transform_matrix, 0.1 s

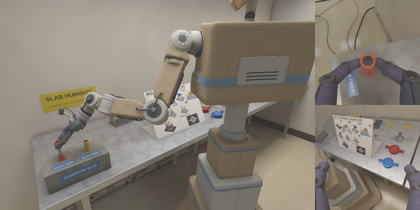R 302 -296 435, 27 76 -58, 80 -52 -30, 126, tips 0 -74 146, 0 74 147. L -42 805 170, -19 70 -69, 97 26 0, 20, tips 0 20 145, 0 -17 146. Base. Camera -716 461 584, 92 -11 -37, -12 -99 -1
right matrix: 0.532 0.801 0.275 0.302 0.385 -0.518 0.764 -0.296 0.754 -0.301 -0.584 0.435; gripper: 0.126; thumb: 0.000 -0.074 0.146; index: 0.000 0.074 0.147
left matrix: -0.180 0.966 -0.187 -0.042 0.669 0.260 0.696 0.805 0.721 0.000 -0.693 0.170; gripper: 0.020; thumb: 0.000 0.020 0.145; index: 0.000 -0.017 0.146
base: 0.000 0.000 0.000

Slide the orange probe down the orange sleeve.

right matrix: 0.532 0.801 0.275 0.302 0.385 -0.518 0.764 -0.296 0.754 -0.300 -0.584 0.435
left matrix: -0.179 0.966 -0.186 -0.042 0.669 0.259 0.697 0.804 0.721 0.000 -0.693 0.148; gripper: 0.006; thumb: 0.000 0.009 0.142; index: 0.000 -0.002 0.140
